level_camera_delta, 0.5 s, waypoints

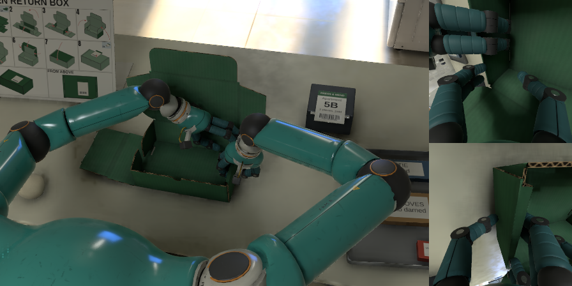R -10 1030 810, -22 94 26, -94 -27 19, 8, tips 0 -13 144, 12 12 146, -12 13 145. L -31 987 871, 66 75 -1, -71 63 31, 56, tips 0 39 145, 12 -32 147, -12 -37 147. Base. Camera 1061, -4 75 66, 100 6 0

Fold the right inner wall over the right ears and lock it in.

R500501501500500500498t500501500i500498499m500499499 L500499501500500502499t500500500i500502499m500499500 B500500500
